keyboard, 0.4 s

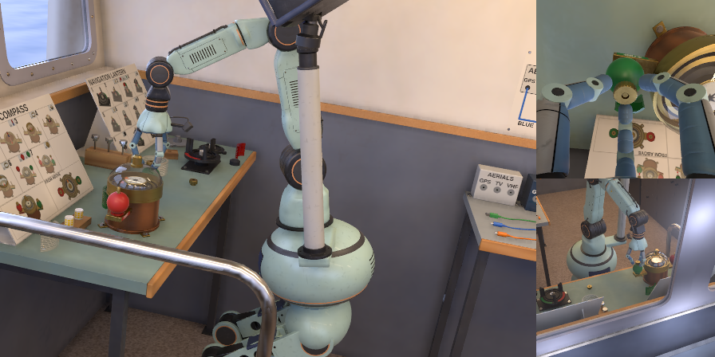R -245 564 1679, -1 100 0, -51 0 -86, 35, tips 0 -26 147, 22 13 147, -22 13 146. Base. Camera 705, 5 32 95, 99 -14 0

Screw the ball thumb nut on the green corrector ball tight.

> q40 x16 thumb 0 5 0 index -6 -3 0 middle 5 -2 0
